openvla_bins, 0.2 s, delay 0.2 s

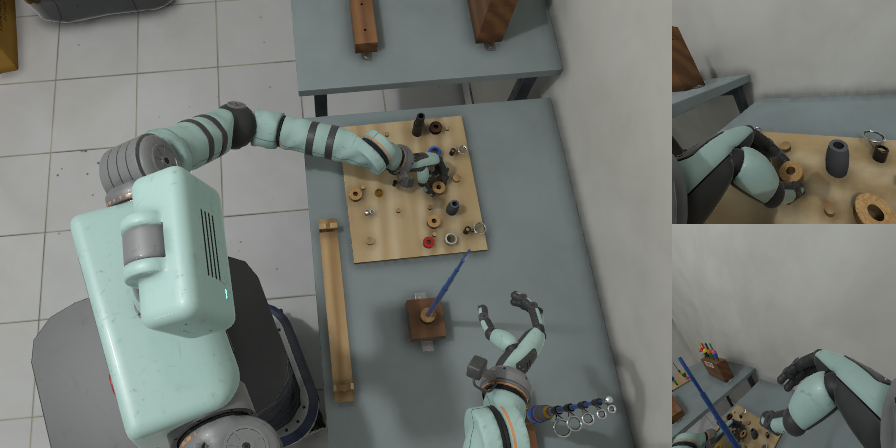R 237 118 908, -28 -60 75, 95 -30 11, 38, tips 13 14 104, 18 65 105, 3 65 106. L 225 -83 1393, 39 68 62, -73 64 -23, 14, tips 13 -21 104, 13 -58 105, 5 -36 58. Base. Camera 1305, 0 -34 -94

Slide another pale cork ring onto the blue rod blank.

128 128 128 128 128 128 119 128 128 128 128 128 128 128 128 128 128 123 114 128 128 128 0 128 128 128 128 128 128 128 128 128 128 128 128
